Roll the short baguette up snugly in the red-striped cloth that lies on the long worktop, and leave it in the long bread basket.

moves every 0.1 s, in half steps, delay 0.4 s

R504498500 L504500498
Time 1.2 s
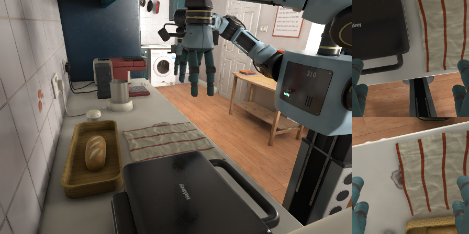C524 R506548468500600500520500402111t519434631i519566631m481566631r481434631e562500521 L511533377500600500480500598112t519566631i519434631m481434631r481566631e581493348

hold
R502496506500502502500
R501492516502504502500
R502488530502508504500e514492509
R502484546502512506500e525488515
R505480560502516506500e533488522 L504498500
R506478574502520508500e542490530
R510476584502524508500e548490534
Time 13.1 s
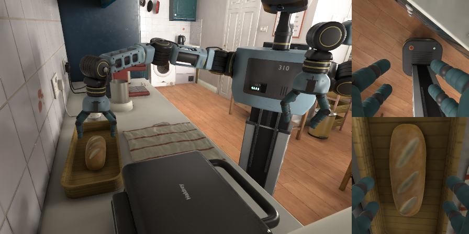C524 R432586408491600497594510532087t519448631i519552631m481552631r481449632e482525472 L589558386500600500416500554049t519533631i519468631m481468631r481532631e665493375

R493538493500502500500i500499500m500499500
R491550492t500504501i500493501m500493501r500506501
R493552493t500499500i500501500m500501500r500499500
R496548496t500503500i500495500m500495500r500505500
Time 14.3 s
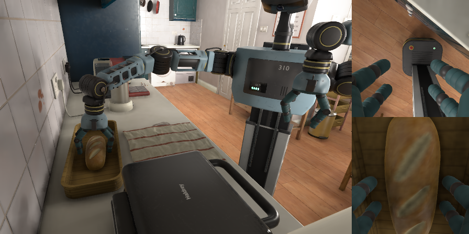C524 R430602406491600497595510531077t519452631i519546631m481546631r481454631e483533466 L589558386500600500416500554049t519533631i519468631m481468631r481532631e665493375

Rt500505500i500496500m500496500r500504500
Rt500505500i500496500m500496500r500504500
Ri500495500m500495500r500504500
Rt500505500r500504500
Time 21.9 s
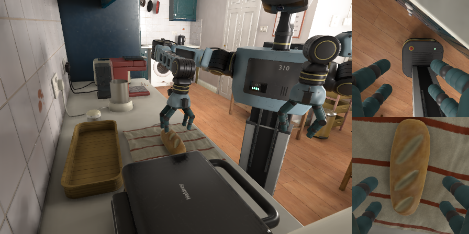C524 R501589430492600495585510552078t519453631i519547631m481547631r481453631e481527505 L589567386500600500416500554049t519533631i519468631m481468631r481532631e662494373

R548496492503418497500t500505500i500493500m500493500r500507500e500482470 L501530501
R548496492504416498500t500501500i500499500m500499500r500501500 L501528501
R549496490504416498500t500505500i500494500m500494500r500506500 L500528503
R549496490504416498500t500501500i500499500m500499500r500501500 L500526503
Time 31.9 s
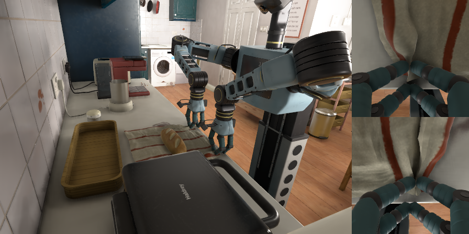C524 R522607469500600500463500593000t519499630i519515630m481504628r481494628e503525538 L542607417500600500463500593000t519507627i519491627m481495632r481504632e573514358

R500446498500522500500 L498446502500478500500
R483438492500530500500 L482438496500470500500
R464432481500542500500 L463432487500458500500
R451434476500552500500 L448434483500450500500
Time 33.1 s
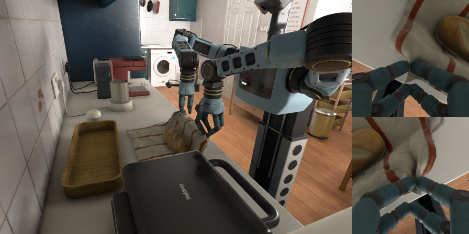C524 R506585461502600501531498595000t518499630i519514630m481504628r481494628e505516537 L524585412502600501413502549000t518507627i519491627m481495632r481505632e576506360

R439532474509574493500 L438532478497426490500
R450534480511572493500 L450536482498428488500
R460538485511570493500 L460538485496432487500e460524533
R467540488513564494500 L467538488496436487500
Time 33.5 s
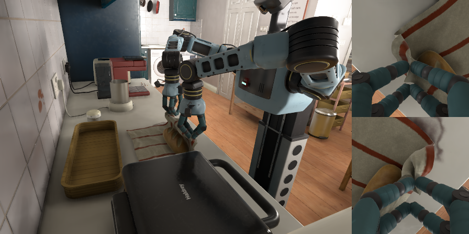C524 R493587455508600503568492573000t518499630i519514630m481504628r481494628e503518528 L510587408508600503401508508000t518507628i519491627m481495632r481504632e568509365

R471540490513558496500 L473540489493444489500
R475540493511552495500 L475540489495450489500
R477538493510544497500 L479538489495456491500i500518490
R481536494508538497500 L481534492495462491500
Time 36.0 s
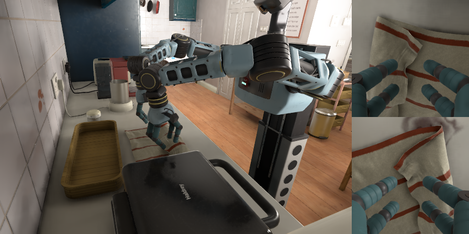C524 R473588448518598506598481509033t518475631i519524631m481524631r481476631e502522510 L491588401518598508421519442034t518525631i519475631m481475631r481525631e554517378

R456494500494580513500t500497500i500503500m500503500r500497500 L466494467494422515500t500503500i500497500m500497500r500503500
R455496502496580516500 L468496468492420513500
R458496501498580516500t500498500i500502500m500502500r500498500 L468498470490420513500t500502500i500498500m500498500r500502500e500504498
R460498501500580516500m500502500 L470498470491420511500e496512499
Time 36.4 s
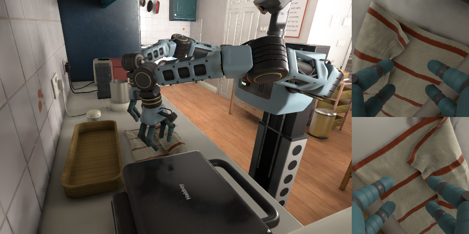C524 R465587447513599497595486473043t518470631i519529631m481529631r481471631e502522510 L484587396508599511447514416043t518529631i519470631m481471631r481530631e555518378

R460498501502580516500t500498500i500502500m500502500r500498500 L469498472489420511500t500502500i500498500m500498500r500502500e493512507
R460498501504580515500 L472498470487420510500e489516511
R462496501504576515500 L471498474487424508500e483518520
R473498503503556510500 L480498481491444507500
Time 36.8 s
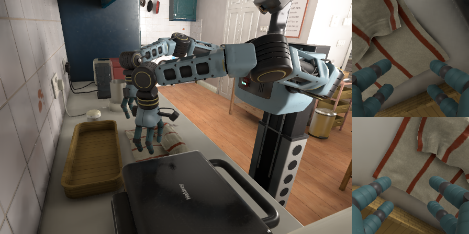C524 R458586447504600492578492438046t518468631i519531631m481531631r481469631e502520512 L479586391498600508484508402047t518532631i519469631m481469631r481531631e555517377

R488498500
hold
hold
hold
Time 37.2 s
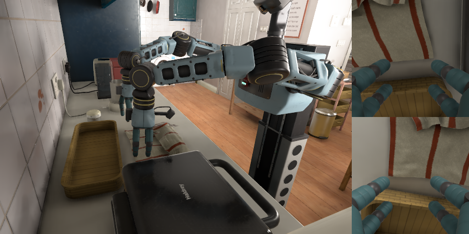C524 R450586447492600496540499408049t518467631i519533631m481533631r481467631e503519508 L473586385491600498531501405050t518533631i519467631m481467631r481533631e554519379

hold
hold
hold
hold
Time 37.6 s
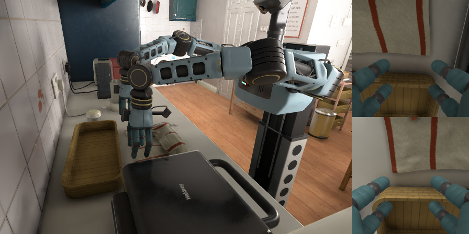C524 R449586447491599496536500407049t518467631i519533631m481533631r481467631e503519508 L472586385490599497536500407050t518533631i519467631m481467631r481533631e553519379

R504498502
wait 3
R500526498500496500500 L502524500500502500500
R497552496500494500500 L500550498498504498500
R495570493502492500500 L498570498498506498500
R495570493500492500500 L497570496
R497560496500492500500 L498560498500504500500
R500550498 L500550498500504502500
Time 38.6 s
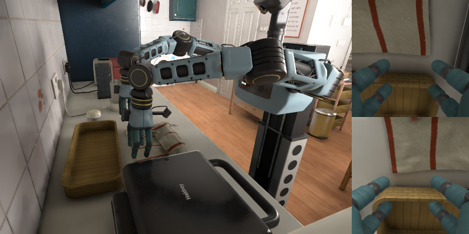C524 R449590447491599496537500407049t518467631i519533631m481533631r481467631e503521507 L472589385491599497535500406050t518533631i519467631m481467631r481533631e553521379

R502540500 L504540501
R504534501 L504534501
R502528500 L504526501
R502522500t500505500i500495500m500495500r500505500 L504522501t500495500i500505500m500505500r500495500
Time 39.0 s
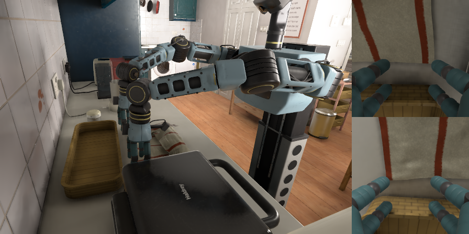C524 R448600445491600496541500409049t518467631i519533631m481533631r481467631e502527504 L471600384491600497532500405050t518533631i519467631m481467631r481533631e551527381

R504512499 L504514502
R504504497t500506500i500495500m500495500r500505500 L501506506t500495500i500505500m500505500r500495500
R507502495t500506500i500494500m500495500r500505500 L501500508t500495500i500505500m500505500r500495500
R505502495t500506500i500494500m500495500r500505500 Lt500495500i500505500m500505500r500495500
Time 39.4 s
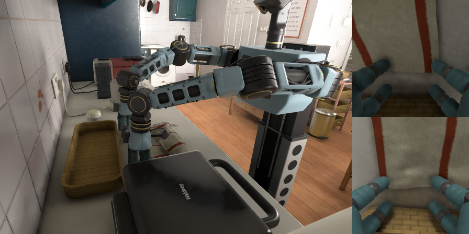C524 R448606445491600496542500409048t518468631i519532631m481532631r481468631e502530503 L471606384491600497532500405049t518532631i519468631m481468631r481532631e550530381

R505502493t500506500i500494500m500495500r500505500 L501500506t500495500i500505500m500505500r500495500
R507502495t500506500i500494500m500494500r500505500 L501500506t500495500i500505500m500505500r500495500
R507502495t500506500i500494500m500495500r500505500 L501500508t500495500i500505500m500505500r500495500
R507502495t500506500i500494500m500495500r500505500 L499500508t500495500i500505500m500505500r500495500
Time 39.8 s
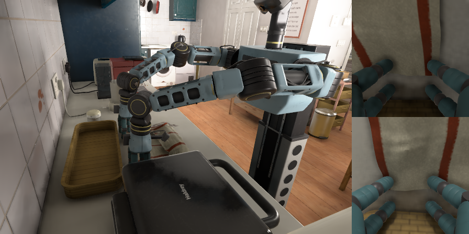C524 R448606445491600496542500409036t518474631i519527632m481526631r481474631e502531502 L471606385491600497532500405037t518526631i519473631m481474631r481526631e550531382

R505502495t500506500i500493500m500495500r500505500 Lt500495500i500505500m500505500r500495500
R505502495t500505500i500493499m500495500r500505500 L501502506t500495500i500505500m500505500r500495500
R505502495t500505500i500493499m500495500r500505500 L501502506t500495500i500505500m500505500r500495500
R505502495t500505500i500493499m500495500r500505500 L501502508t500495500i500505500m500505500r500495500
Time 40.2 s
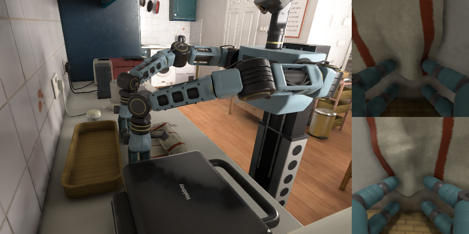C524 R449606443491600496541500409024t518481631i519522632m481520631r481480631e502531502 L470606386491600497532500405027t518520631i519477631m481480631r481521631e550531382

R505502495t500505500m500495500r500505500 Lt500495500i500505500m500505500r500495500
R507502495t500505500i500494500m500495500r500505500 L501502506t500495500i500505500m500505500r500495500
R507502495t500505500i500494500m500495500r500505500 L501502506t500495500i500505500m500505500r500495500
Rt500505500i500494500m500495500r500505500 L501502508t500495500i500505500m500505500r500495500
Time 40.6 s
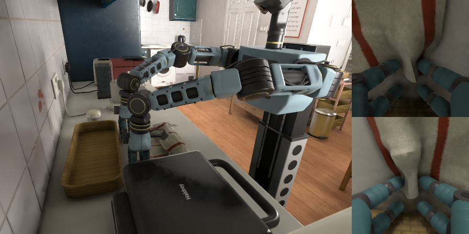C524 R449606442491600496541500409014t518487631i519517632m481515631r481484631e503531501 L470606387491600497532500405018t518515631i519480631m481485631r481516631e549531383

R504502497t500505500i500494499m500495500r500505500 Lt500495500i500505500m500505500r500495500
Rt500505500i500493499m500495500r500505500 Lt500495500i500505500m500505500r500495500
Rt500505500i500498499m500494500r500505500 Lt500495500i500505500m500505500r500495500
Rt500501500m500494500r500506500 Lt500495500i500505500m500506500r500495500
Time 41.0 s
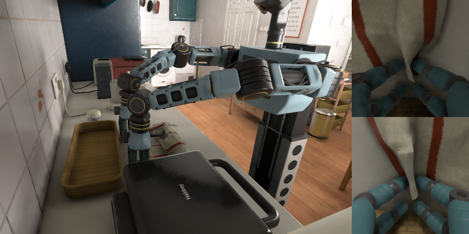C524 R449606441491600496541500409003t518493631i519513632m481510631r481490631e503531500 L470606388491600497532500405008t518509631i519485631m481490631r481510631e549531384

Rt500500499m500494499r500507499 L502502498i500501499m500507499r500494499
Rt500510496i500483494m500486493r500514493 Lt500495497i500508497m500508496r500492496
R504496501t500517491i500473486m500475484r500525484 L502496500t500486493i500521491m500521489r500479489
R506484503502496500500t500523486i500465479m500467476r500532476 L504484502500502500500t500480488i500532482m500530479r500469480
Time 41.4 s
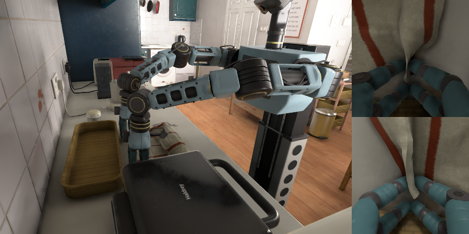C524 R450606441491600496541500409001t518496632i519513632m481506633r481493633e503531500 L470606389491600497532500405001t518504632i519487632m481494632r481507632e549531384

R508470503502494500500r500532477 L507468505498506500500t500478486i500535479m500533476r500467477
R514454504502490502500r500531478 L513454508498510500500m500533477
R524440505502484502500 L523440511498518500500
R533430510502474502500 L532430514498526500500m500532477
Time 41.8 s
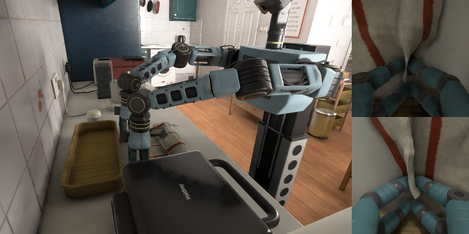C524 R450606441491600496542500409000t518496632i519512632m481505632r481495632e503531500 L470606389491600497531500405000t518503632i519487632m481495632r481505632e549531384

R546422516504464501500 L544422520496536498500
R558422521506456501500e506438545 L557422525496544498500
R571428525506448501500 L571428531494554497500
R583442527506442503500 L582440535494560497500
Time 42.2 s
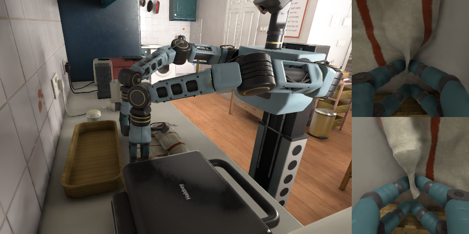C524 R452597442490599496549502413000t518496632i519512632m481505632r481495632e503524504 L472597390491599496523498403000t518503632i519487632m481495632r481505632e552524381

R593456530506436503500 L590454540494564497500
R599468533508432503500 L593468542494568497500
R601482533508430503500 L595484542492572497500e546466468
R599498533508428503500 L595500542490574497500
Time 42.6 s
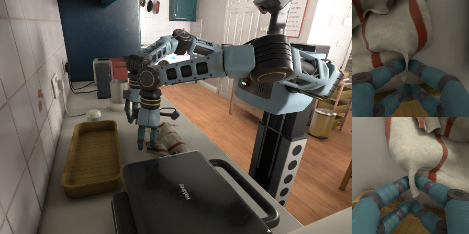C524 R461586445490599497568504427000t519497632i519512632m481505632r481495632e504514513 L480586394490599496499496400000t518503632i519487632m481495632r481505632e559513374

R595514530507426505500 L592514540490574499500
R587526529507426507500 L586526537490574499500
R577536528509428507500 L575534532490572499500
R564542522509430507500 L563542526488572498500
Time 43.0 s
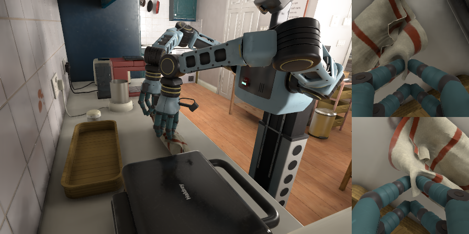C524 R479581450489599496592509463000t519497631i519512632m481505632r481495632e506508524 L497581402489599495457491410000t519503631i519487632m481495632r481505632e568506367

R552544519509432507500 L552546521488568500500
R542546515509436507500e498508504 L544548516488564500500
R534546514509442509500 L537548513488558500500
R529546514507448509500 L531546508490552501500e494510499
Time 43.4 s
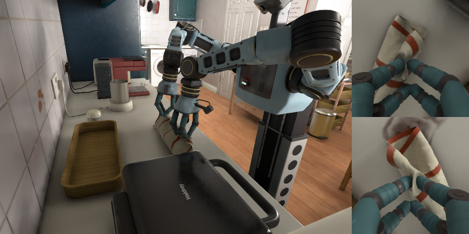C524 R492586454486599495599514503000t519497631i519512632m481505632r481495632e506509530 L510586408486599495425486436000t519503631i519487632m481495632r481505632e572506364

R523544513507454507500 L526544505490548501500
R519544512507460505500 L522542503490542499500
R513536512505470505500 L518536502492532499500
R507522507504482502500
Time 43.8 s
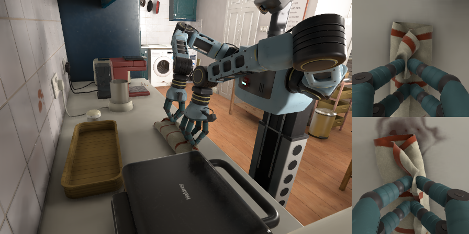C524 R498593456483598494593518533000t519497631i519512632m481504632r481495632e506510530 L515593410483598494409482463000t519503631i519487632m481495632r481505632e572508363

R503510504m500469478
L502504498498502500500r500468478
hold
hold
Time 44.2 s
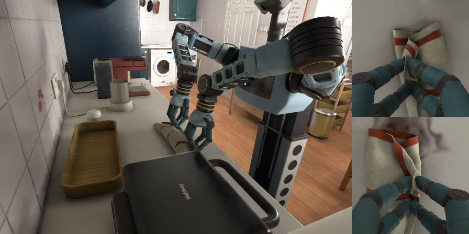C524 R500599457482598493583519553000t519497631i519512632m481504632r481495632e505512530 L518599411482598493403481485000t519503631i519487632m481495632r481505632e571509363

R503500504t500521487i500466479m500470478 L504500499t499479487i500534480m500532478
R505500505t500515491i500472485m500477485r500524485 L508500499t499485491i500528486m500524485r500476485
R509496507t500498497i500491495m500497495r500504495 L512496502t499502497i500510495m500504495r500496495
R511490507t500494500i500497499m500504499r500497499 L514492502t499506500i500504499m500496499r500503499
R517472510t500483500i500509499m500517499r500486499 L517476506t500517500i500492499m500485499r500516499
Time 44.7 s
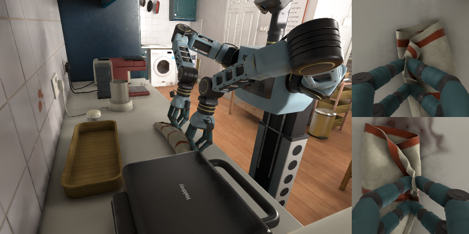C524 R501600457482598493581519555000t519497631i519512632m481504632r481495632e505512530 L518600411481598493403481487000t519503631i519487632m481495632r481505632e571509363

R521454509t500490501i500505500m500511501r500493501 L521458509t500511501i500496500m500493500r500510500
R527440509t500485500i500513500m500516500r500487500 L525440511t500515500i500487500m500486500r500515500
R527436511t500495500i500506500m500506500r500494500 L527430509t500505500i500495500m500494500r500505500
R522450517500504500500t500491500i500511500m500510500r500489500 L529434508500500498500t500509500i500489500m500488500r500510500
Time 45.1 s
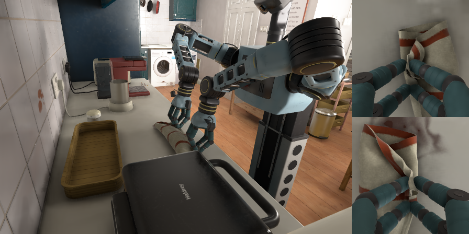C524 R502599458482598493581519555001t519492631i519510631m481507630r481492631e506511531 L520599411482598493403481487002t518508631i519490631m481493631r481507631e572508362

R515468524500510500500t500496500i500506500m500505500r500493500 L530442504t500504500i500494500m500493500r500506500
R505482539500520498500t500491500i500510500m500510500r500489500 L531450498501500494500t500509500i500489500m500489500r500510500
R497490554501530496500t500496500i500505500m500505500r500494500e517498544 L531454494503502492500t500505500i500494500m500494500r500505500
R489492567501538494500t500490500i500510500m500510500r500489500 L532460488503500490500t500510500i500490500m500490500r500510500
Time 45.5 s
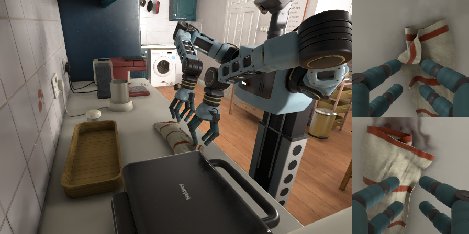C524 R506590460482598493581519555026t519478631i519521631m481521631r481480631e508507535 L524589413481598493403480487027t519522631i519480631m481480631r481521631e577504361

R486494575501544494500t500495500i500505500m500505500r500495500 L532464486503500490500t500505500i500495500m500494500r500506500
R482494578501548494500t500490500i500510500m500510500r500490500 L530470484503500488500t500509500i500490500m500490500r500510500
R480496578501548494500t500496500i500506500m500505500r500495500e523540573 L529474481503500488500t500505500i500494500m500494500r500506500e530500486
R476498580501548494500t500491500i500510500m500510500r500490500e525548574 L527480479503500488500t500509500i500490500m500491500r500510500e528502487
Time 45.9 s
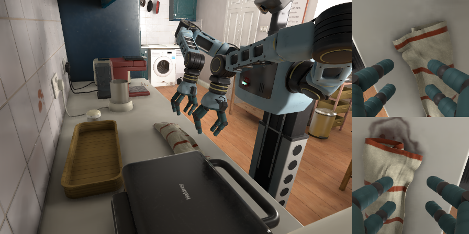C524 R506586466482598495588518545043t519470631i519529631m481530631r481471631e511507543 L529581412484599494402484487044t519530631i519470631m481470631r481529631e583502358

R476498580501548494500t500495500i500506500m500506500r500494500e527554572 L525482479503500488500t500505500i500495500m500495500r500506500
R474498579501548494500t500491500i500509500m500510500r500491500e531552571 L525486479503500488500t500508500i500491500m500491500r500509500
R476498578499548496500t500495500i500506500m500506500e534560565 L525486481503500488500t500505500i500494500m500494500r500506500
R474498577499548496500t500492500i500509500m500509500r500491500 L525490479503500488500t500508500i500491500m500491500r500508500
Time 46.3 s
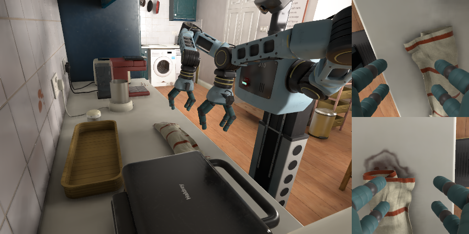C524 R503585479485599499597515520060t519461631i519538631m481538631r481462631e515512555 L534576410490599496401489486061t519539631i519462631m481462631r481538631e588502356

R475500573499546496500m500506500 L523492481503500490500r500506500
R481500554500534498500 L518494486503500492500
hold
L504498497
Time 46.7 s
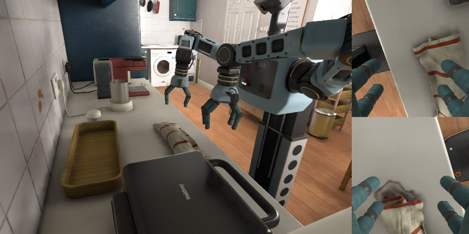C524 R499585492489599501599512493077t519453631i519547631m481547631r481453631e521522567 L538574406496600498401496486078t519547631i519453631m481453631r481547631e593503353

hold
hold
hold
hold
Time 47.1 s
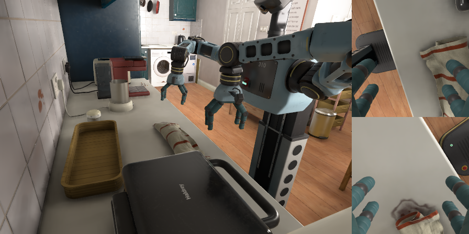C524 R496585501490600502596510475087t519448631i519552631m481552631r481448631e525526572 L540573404500600500401500486088t519552631i519448631m481448631r481552631e594504352

hold
B500500507
B500500519
B500500533
B500500546
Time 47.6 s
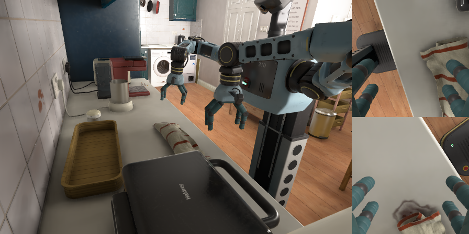C524 R496585501490599503596510475087t519448631i519552631m481552631r481448631e525526572 L540573404501600500401501486088t519552631i519448631m481448631r481552631e594504352

B500500557
B499500567
B499499573
B499499578
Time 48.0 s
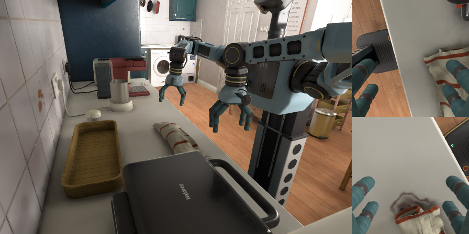C524 R494585491490599502598510483087t519448631i519552631m481552631r481448631e517526564 L546573399501600500402501478088t519552631i519448631m481448631r481552631e604504351

B500499579
B500500578
B500500574
B500500568
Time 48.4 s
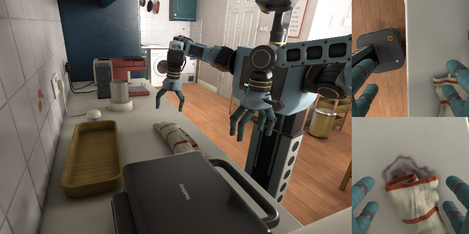C524 R492585465490599500599510506087t519448631i519552631m481552631r481448631e500525544 L565573387501600500410501456088t519552631i519448631m481448631r481552631e629504354

B500500559
B500500549
B499500536
B500500523
